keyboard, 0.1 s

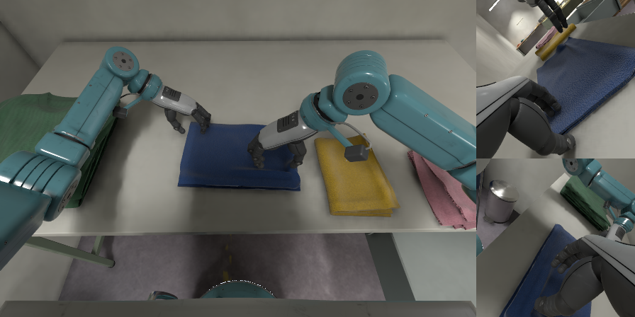R 84 406 251, 10 99 -1, -98 10 14, 54, tips 15 12 124, 21 82 125, 4 81 125. L -129 475 405, 14 99 0, -99 14 5, 44, tips 16 -17 124, 21 -77 125, 4 -77 125. Base. Head 0 57. Camera 1294, 0 84 54, 100 0 0

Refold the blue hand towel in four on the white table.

R> x1 L> d1 x4 thumb 0 -2 0 index 0 1 0 middle 0 1 0
